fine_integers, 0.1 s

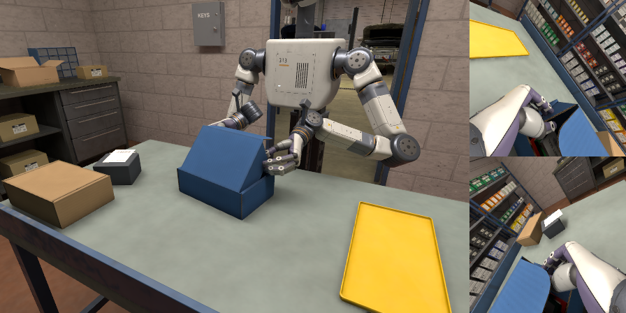R 535 -122 131, 91 29 -31, 23 -95 -22, 1, tips 14 38 124, 22 54 125, 4 54 125, -12 52 121, -27 50 109. L 550 105 130, 72 -65 -24, -58 -75 30, 16, tips 13 -28 126, 20 -58 128, 4 -61 126, -13 -58 122, -27 -55 109. Base. Camera 1185 427 450, -76 -52 -40, -56 83 -1
53527,-12171,13088,-23148,-905,-16192,108,1402,3819,12399,2162,5415,12526,400,5441,12538,-1234,5228,12118,-2725,5047,10935,55038,10472,12968,20307,-4352,14109,1648,1328,-2844,12570,1994,-5843,12751,425,-6142,12608,-1266,-5763,12199,-2703,-5533,10902,0,0,0

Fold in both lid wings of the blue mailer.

53604,-12007,12944,-23157,-1003,-16113,0,1694,4820,12098,2007,4625,12202,452,4860,12292,-1232,5209,12109,-2732,5080,10934,55121,10420,12966,20301,-4377,14071,6012,1428,-444,12370,1994,-9243,12251,425,-8342,12508,-1266,-8663,12199,-2703,-8733,10902,0,9,1
